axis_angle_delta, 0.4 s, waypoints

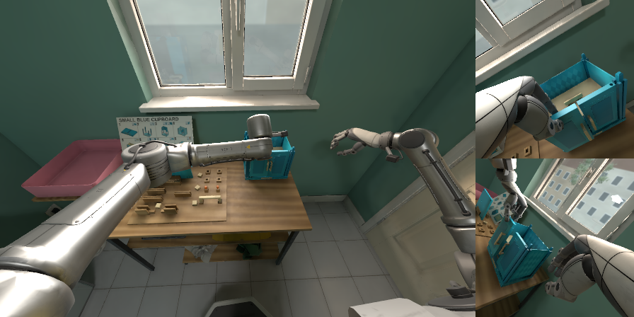R 613 -500 262, 36 23 -91, 76 49 42, 18, tips 16 33 134, 25 68 135, 6 68 136, -11 68 131. L 690 -188 224, 4 -14 -99, -100 7 -5, 0, tips 17 -40 134, 17 -61 135, 7 -49 67, -11 -47 60. Base. Head -7 42. Camera 139 -15 695, 73 -8 -68, -12 -99 0

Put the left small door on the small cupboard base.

right position: 0.0 0.1 0.0; gripper: 1.9; thumb: 0.0 0.0 0.0; index: 0.0 0.0 0.0; ring: 0.0 0.0 0.0
left position: 0.2 -0.4 -0.8; rotation: -0.72 -0.69 0.04 0.5; thumb: 0.2 -2.6 -1.1; index: 0.5 2.7 -1.3; middle: 0.0 0.0 0.0; ring: 0.0 0.0 0.0
base: 0.0 0.0 0.0
